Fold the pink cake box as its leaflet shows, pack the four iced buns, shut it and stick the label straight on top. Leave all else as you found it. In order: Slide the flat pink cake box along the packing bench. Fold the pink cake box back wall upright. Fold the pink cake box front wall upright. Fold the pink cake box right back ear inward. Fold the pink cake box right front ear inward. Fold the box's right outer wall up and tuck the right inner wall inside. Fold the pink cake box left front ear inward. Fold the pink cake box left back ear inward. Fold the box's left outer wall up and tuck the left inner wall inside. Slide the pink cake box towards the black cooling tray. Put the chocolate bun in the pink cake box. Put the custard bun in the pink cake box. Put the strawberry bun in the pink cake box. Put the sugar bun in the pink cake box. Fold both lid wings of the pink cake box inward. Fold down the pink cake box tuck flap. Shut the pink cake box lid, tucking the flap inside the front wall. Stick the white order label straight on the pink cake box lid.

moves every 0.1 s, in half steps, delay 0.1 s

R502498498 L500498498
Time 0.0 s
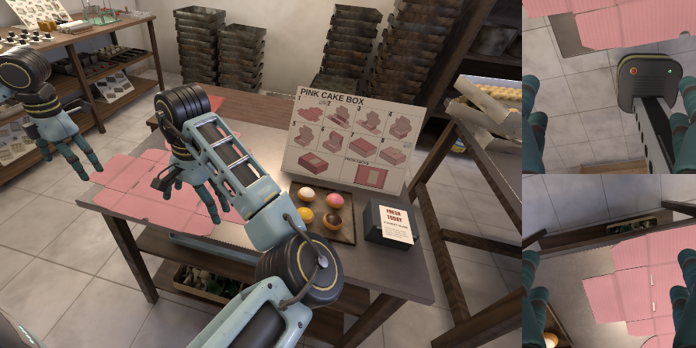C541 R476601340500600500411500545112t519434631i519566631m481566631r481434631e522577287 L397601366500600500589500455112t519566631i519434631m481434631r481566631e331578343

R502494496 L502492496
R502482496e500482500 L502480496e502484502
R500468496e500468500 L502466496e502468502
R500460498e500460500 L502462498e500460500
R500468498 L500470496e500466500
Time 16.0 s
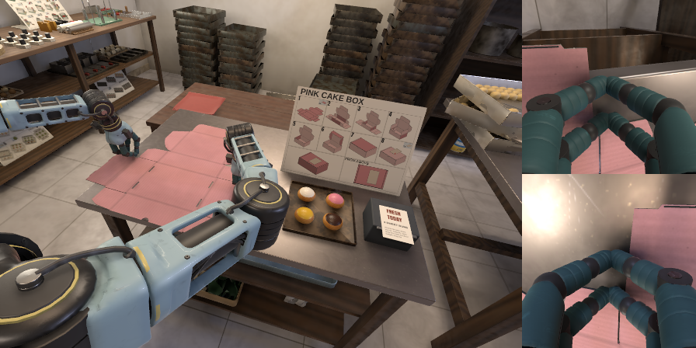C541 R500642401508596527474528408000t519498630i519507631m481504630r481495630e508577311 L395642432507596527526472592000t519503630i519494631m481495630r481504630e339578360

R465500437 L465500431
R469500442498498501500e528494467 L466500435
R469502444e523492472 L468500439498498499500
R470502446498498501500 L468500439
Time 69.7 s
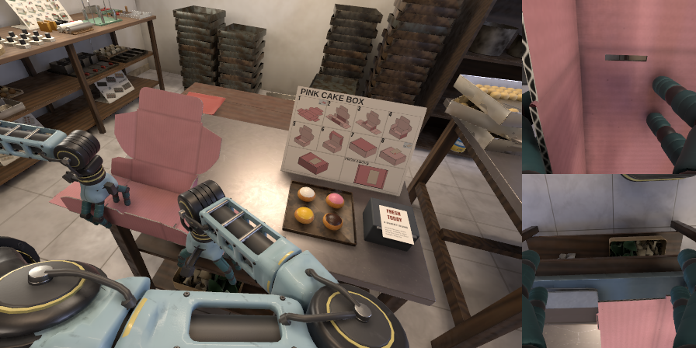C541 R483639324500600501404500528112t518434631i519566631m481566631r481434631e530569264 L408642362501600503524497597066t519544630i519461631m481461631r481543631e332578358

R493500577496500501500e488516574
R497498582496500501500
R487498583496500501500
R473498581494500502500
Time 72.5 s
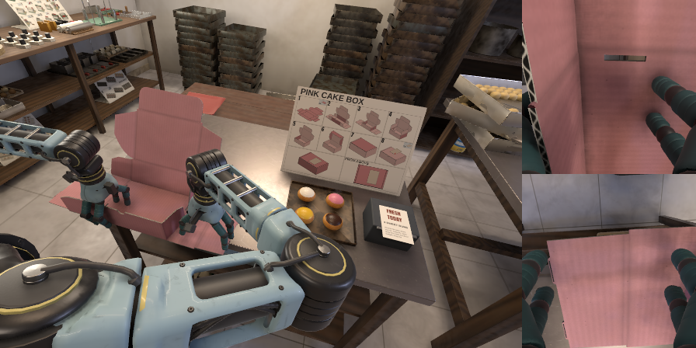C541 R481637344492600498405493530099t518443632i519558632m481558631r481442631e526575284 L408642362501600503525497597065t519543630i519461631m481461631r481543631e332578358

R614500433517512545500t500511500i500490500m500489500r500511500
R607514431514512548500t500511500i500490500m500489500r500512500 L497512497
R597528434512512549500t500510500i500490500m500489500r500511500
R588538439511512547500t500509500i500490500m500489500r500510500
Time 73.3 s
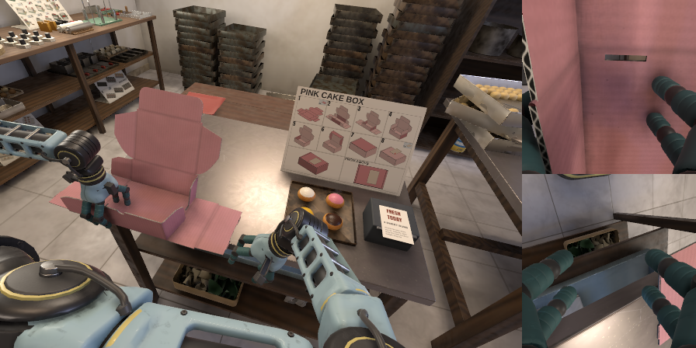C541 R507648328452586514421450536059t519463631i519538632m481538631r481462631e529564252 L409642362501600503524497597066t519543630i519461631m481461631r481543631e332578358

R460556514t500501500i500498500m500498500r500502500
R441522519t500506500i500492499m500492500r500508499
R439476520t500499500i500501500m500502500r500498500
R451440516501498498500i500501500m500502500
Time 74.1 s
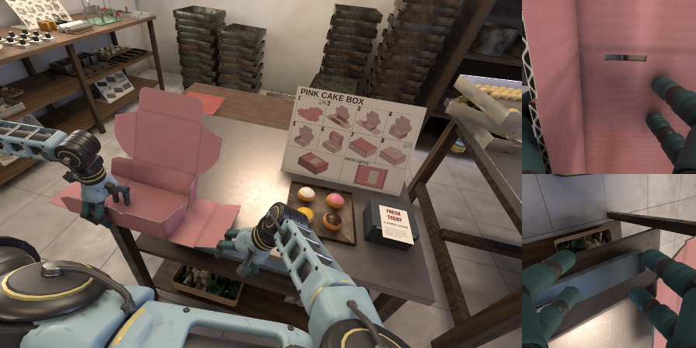C541 R496640332452587515419450531055t519464631i519535631m481527630r481464631e530564253 L409642362501600503524497597065t519543630i519461631m481461631r481543631e332578358

R448406530519462494500m500515501
R441412534519462494500m500514501
R434420538515470496500m500511501
R429428542
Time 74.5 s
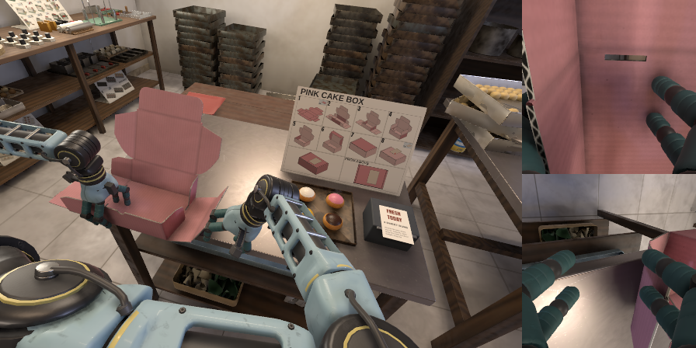C541 R489628336452587514414450512055t519464631i519535631m481538631r481464631e530563255 L409642362501600503524497597066t519543630i519461631m481460631r481543631e332578358

R426440546e504514557
R423450551m500503500e501514568
R419462553m500501500
R417470551m500500499
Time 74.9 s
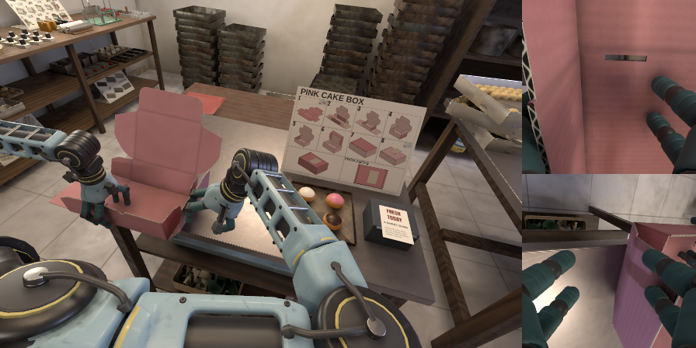C541 R478618344452587514413451506055t519464631i519535631m481541632r481464631e530566263 L409642362501600503524497597065t519543630i519461631m481460631r481543631e332578358

R417480545498502494500m500499500
R419488538492508488500m500499500
R423496529488514479500m500499500
R425504520483520472500m500499500
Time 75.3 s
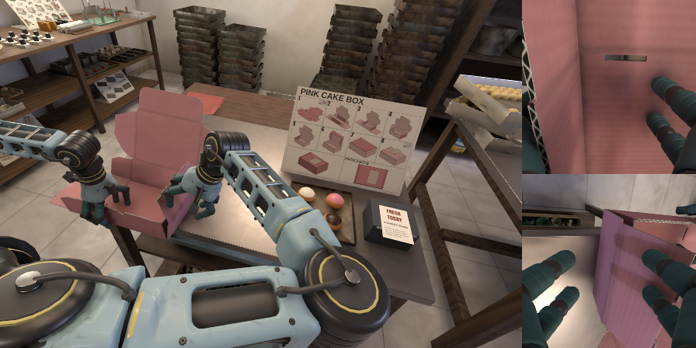C541 R465615351457589512411456510055t519464631i519535631m481539631r481464631e528569279 L409642362501600503524497597065t519543630i519461631m481460631r481543631e332578358

R429514512482524466500m500499500
R434522511481526464500m500499500
R442536509483520461500
R453546510486512460500
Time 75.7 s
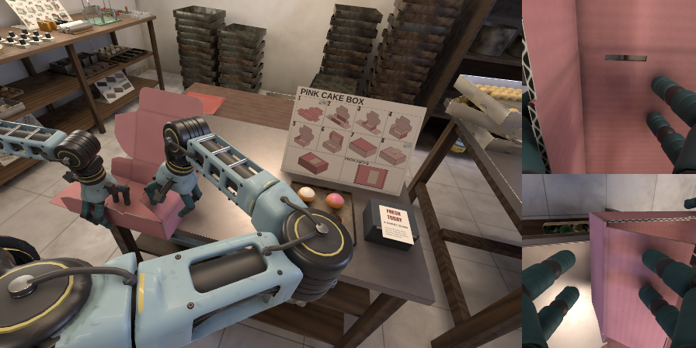C541 R456617353473596508407471524055t519464631i519535631m481535631r481464631e524569291 L409642362501600503524497597065t519543630i519461631m481460631r481543631e332578358

R465556508489506462500
R476560505490502467500i500503500
R486552502493500477500
R494542502i500506501
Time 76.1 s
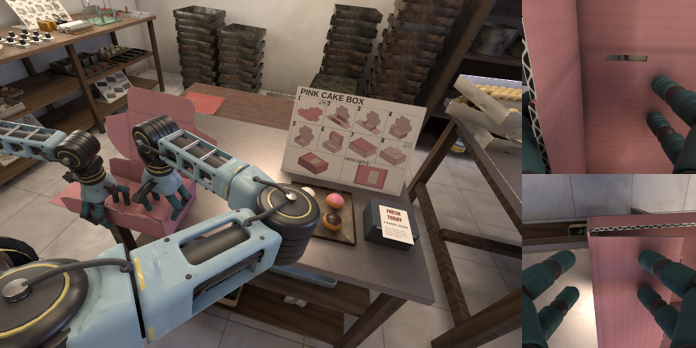C541 R451624354490599504405490528051t519464631i519532630m481534630r481464631e517571303 L408642362501600503524497597066t519543630i519461631m481460631r481544631e332578358

Rm500504501
Ri500508502
Ri500509502m500506501
Ri500510503m500506502
R500518500i500511503m500507502
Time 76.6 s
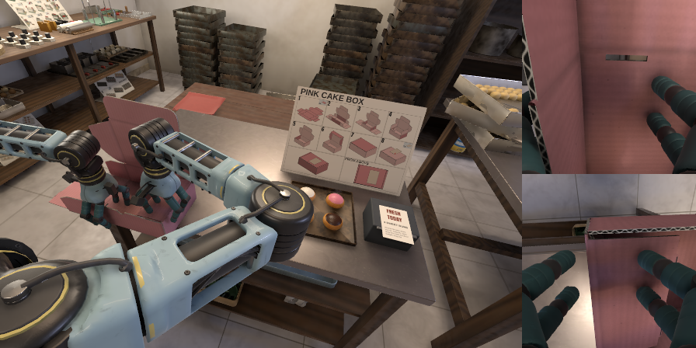C541 R451625354493600503404492528051t519464631i519531629m481533630r481464631e515571305 L408642362501600503524497597066t519543630i519461631m481460631r481544631e332578358

R500502500499500502500i500512503
R504482499501500510500i500513503m500507502
R513464496506500521500
R522450491510500528500i500505500
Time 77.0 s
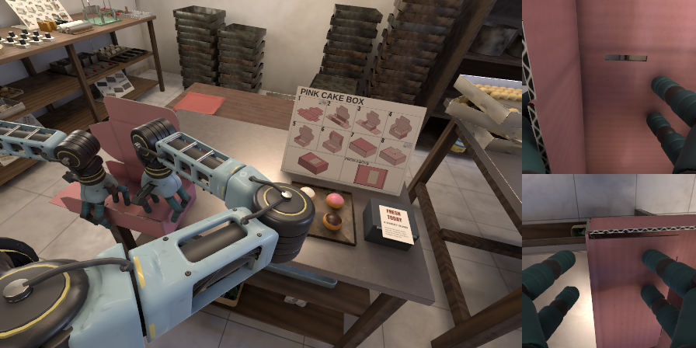C541 R451625354490600503405490528058t519464631i519539632m481539632r481464631e516572304 L408642362501600503524497597065t519542630i519461631m481460631r481543631e332578358

R522458491509500524500i500496499
Ri500493498m500498499
Ri500493499m500496499
Rm500496499
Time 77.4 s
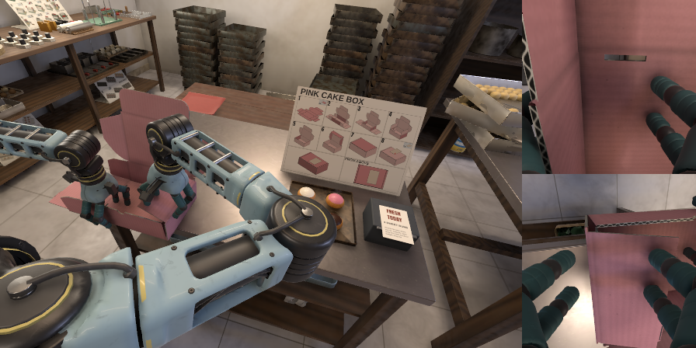C541 R454619353478597507407477527059t519464631i519540632m481540632r481464631e521570297 L409642362501600503524497597065t519542630i519461631m481460631r481543631e332578358

Ri500498500m500497499
Rm500497499
Rm500498500
Rm500500501
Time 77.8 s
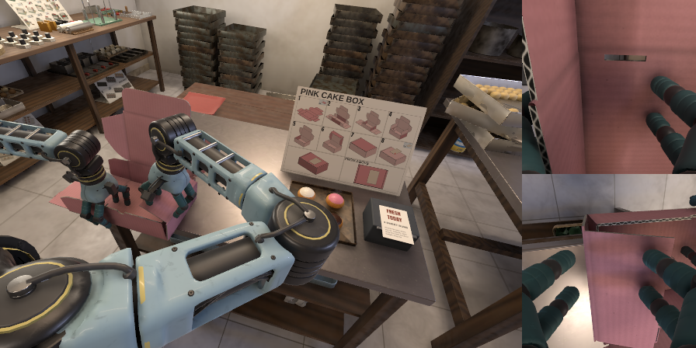C541 R454618353477597507407476527055t519464631i519536631m481536631r481464631e522570296 L409642362501600503524497597065t519542630i519461631m481460631r481543631e332578359

Rm500501500
R498502499
hold
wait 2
R488518501496500487500e482498530
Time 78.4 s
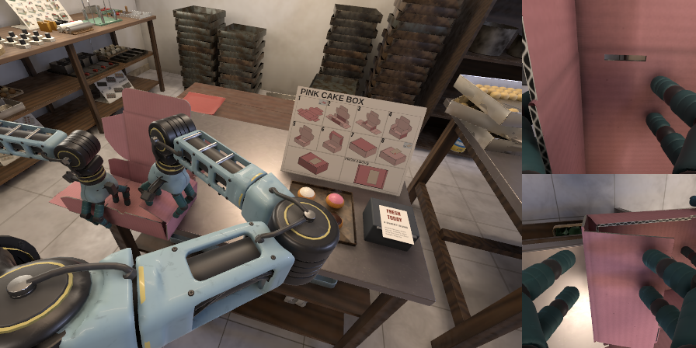C541 R454618353477597507407476527055t519464631i519536631m481536631r481464631e522570296 L409642362501600503524497597065t519542630i519461631m481460631r481543631e332578358

R479536506493500475500e468500553
R477554507491500469500
R481560506491500469500
R490548503
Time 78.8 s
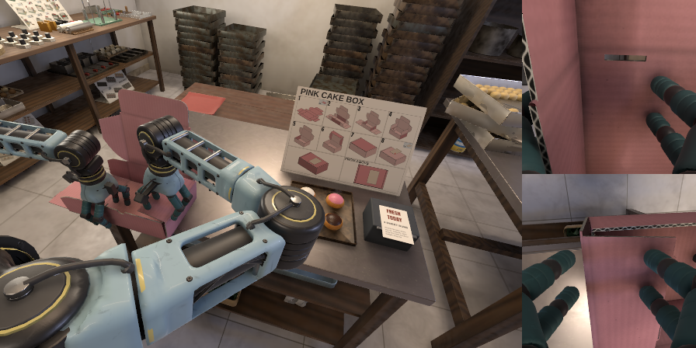C541 R452624354487599504405487528056t519464631i519537631m481536631r481464631e518570302 L408642362501600503524497597065t519542630i519461631m481460631r481543631e332578358

R496528499496500487500
hold
hold
Rm500499501
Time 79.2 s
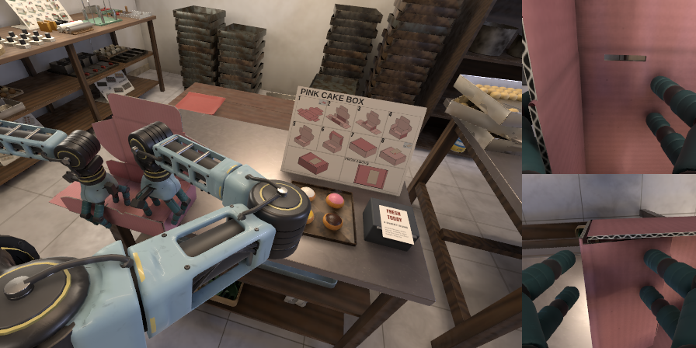C541 R451628354495600502404495528056t519464631i519537631m481537631r481464631e515572306 L408642362501600503524497597065t519542630i519461631m481460631r481543631e332578358

Ri500498500
R498502501t500505500i500494500m500495500r500505500
R492504502498500494500i500495500m500495500
R487510504497500490500t500505500i500495500m500495500r500505500
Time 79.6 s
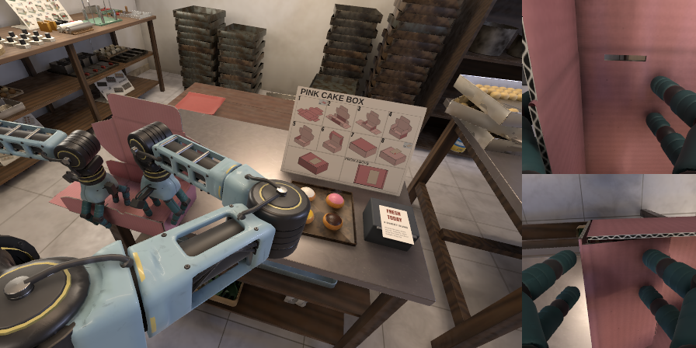C541 R451628354495600502404495528052t519467631i519535631m481535631r481466631e514572306 L408642362501600503524497597065t519542630i519461631m481460631r481543631e332578358

R488518503497500490500t500505500i500495500m500495500r500505500
R494526500t500500501i500495500m500495500r500505500
R498532499i500495500m500495500r500501500
R502536499i500495500m500495500r500499500
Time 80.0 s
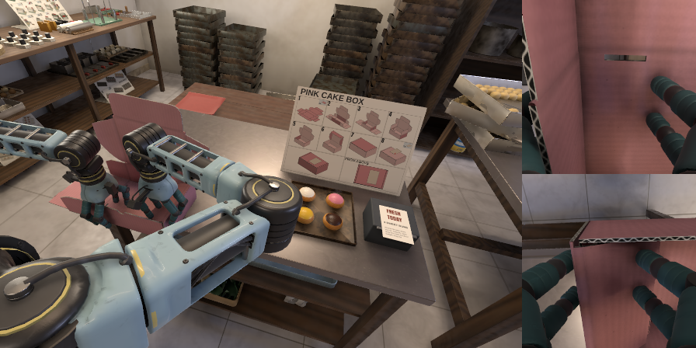C541 R450631354500600500404500529044t519468632i519528631m481528631r481469631e512573309 L408642362501600503524497597065t519542630i519461631m481460631r481543631e332578358

R504536499t500507498i500493498m500493498r500510498
R508534498m500495499
R508528498t500507498i500495499m500495499r500511498
R507524496t500506499i500496500m500496500r500509499
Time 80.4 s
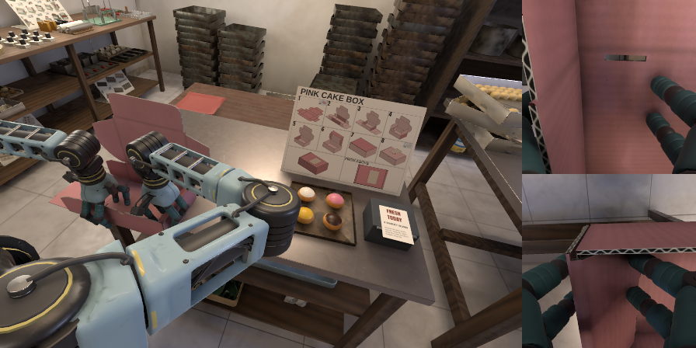C541 R451636354500600500404500528033t519473630i519523629m481523630r481474630e512574308 L408642362501600503524497597065t519542630i519461631m481460631r481543631e332578358

R507516496t500505499i500495499m500495499r500509498
R507510496t500505499i500495499m500494499r500509498
R508506498t500508499i500491498m500490498r500512497
R506502498t500508499i500490498m500489498r500512498
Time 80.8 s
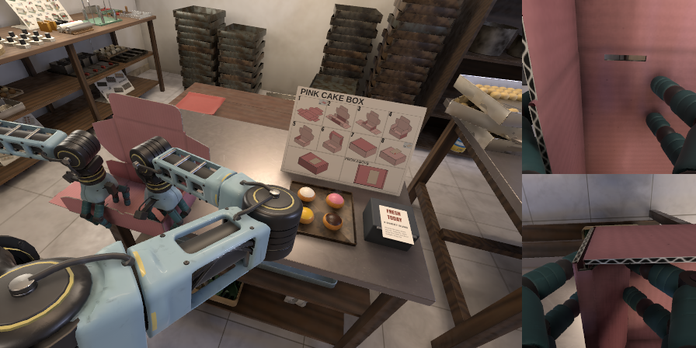C541 R452638353500600500404500529025t519478629i519519629m481519629r481479629e513575307 L408642362501600503524497597065t519542630i519461631m481460631r481543631e332578358

R506500498t500508499i500489497m500488497r500512497
R506498498t500507498i500488496m500487495r500513496
R506496498t500507498i500486496m500485495r500513496
Rt500508497i500484494m500483493r500514495
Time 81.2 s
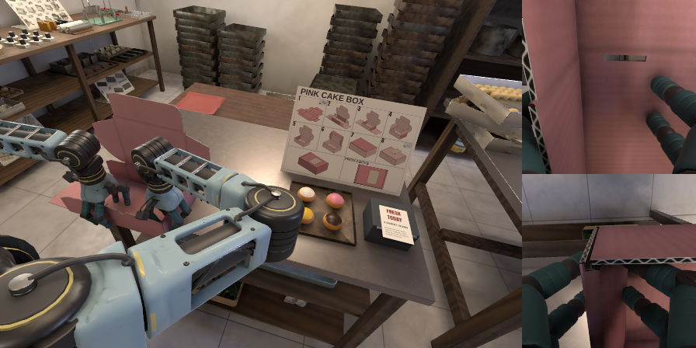C541 R453638353500600500404500528020t519482629i519518629m481518630r481482629e513575307 L408642362501600503525497597065t519542630i519461631m481460631r481543631e332578358

R506494498i500483494m500482493r500515495
R508494498t500509497i500482492m500480492r500516494
R508492498t500509497i500480492m500479491r500517493
Rt500510497i500479491m500478490r500517493
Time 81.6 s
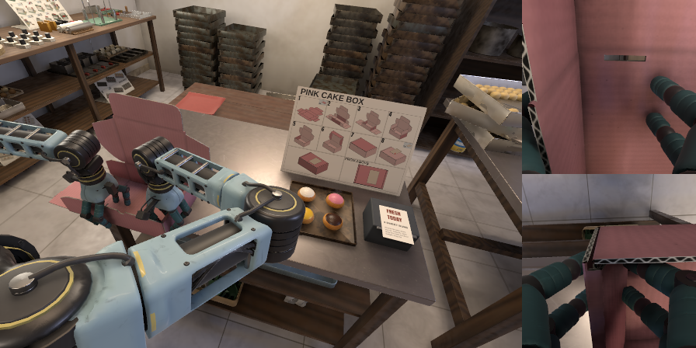C541 R453637353499600500404499528018t519483629i519517630m481518630r481484629e514575306 L409642362501600503525497597065t519542630i519461631m481460631r481543631e332578359

Ri500479490m500478489r500518492
R503494497t500509496i500481491m500480490r500518492
Rt500511496i500483492m500481491r500520491
Rt500513495i500483492m500482492r500522489
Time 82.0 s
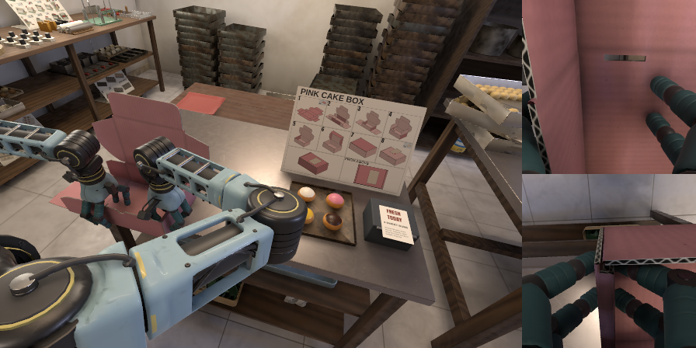C541 R454637353500600500404500529004t519487628i519508627m481509627r481488628e514575306 L409642362502600503525497597064t519542630i519461631m481460631r481543630e332578358

Rt500513495i500482492m500481491r500523489
Rt500514494i500481490m500479489r500523487
R500496500i500479488m500478487r500524486
Rt500515493i500478487m500477487r500525485
R500500500m500476486r500526485
R502504499t500510495i500484491m500483491r500520489
R502510499t500507497i500489495m500488494r500515493
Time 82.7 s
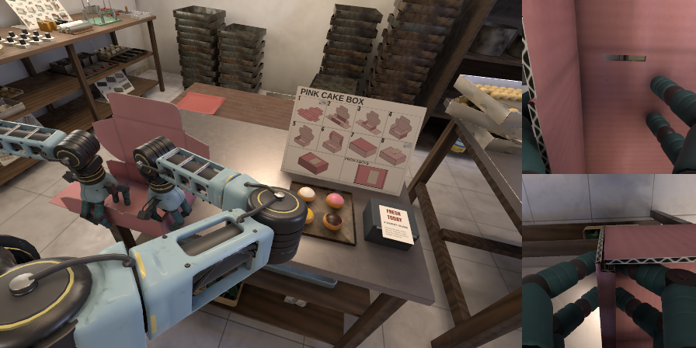C541 R454637353500600500404500528003t519488628i519508628m481509628r481489629e514575306 L409642362502600503525497597065t519542630i519461631m481460631r481543630e332578358

R502510499t500504498i500493497m500491496r500511495
R501510498t500503499i500495498m500494497r500509496
R501512498t500502500i500497499m500495499r500507497
Rt500501500i500498500m500496499r500505498
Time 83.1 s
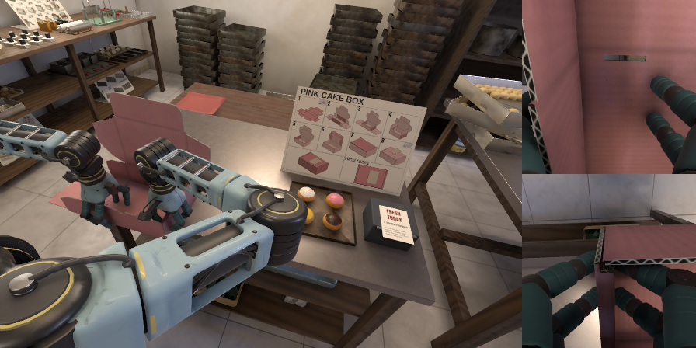C541 R454638353500600500404500528005t519488629i519509628m481509628r481489629e514575305 L409642362501600503525497597065t519542630i519461631m481460631r481543631e332578358

R500512500i500498500m500497499r500504498
Rt500500501i500498500m500497499r500503499
Ri500498499m500498499
R499506498i500499499r500502499
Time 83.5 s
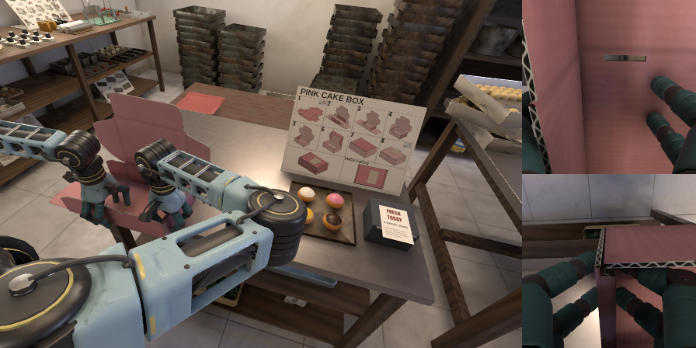C541 R454639353500600500404500528007t519487630i519510629m481510629r481489629e514575305 L409642362501600503525497597065t519542630i519461631m481460631r481543631e332578358

Ri500499500m500498500r500502500
Rt500500499
Ri500499500m500499500r500501500 L497494497494502502500t500500501i500497501m500498501r500499501
R498502501t500500501i500500499m500500499r500500499 L495460497494504502500t500510502i500488502m500488502r500509502
R497500505t500498501i500502500m500502500r500498500 L492428500t500519501i500477501m500478501r500519501
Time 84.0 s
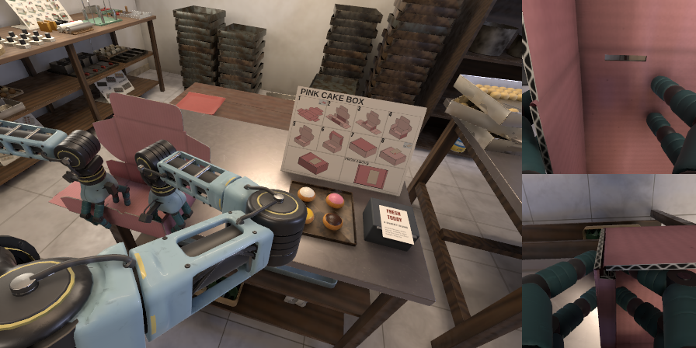C541 R454639353500600500404500528008t519487630i519511629m481511629r481488629e514576305 L408642362501600502525498597072t519545632i519457632m481457632r481545632e332578359

R498498513t500496501i500504500m500504500r500496500 L488404501498498501500t500521499i500477499m500477499r500521499
R497498520t500488500i500512501m500512501r500488501 L477406498500486500500
R497498524t500480501i500522502m500521502r500478502 L462420499502470499500r500507499
R495500526i500520502m500519502r500482502 L450436500504458499500t500502500
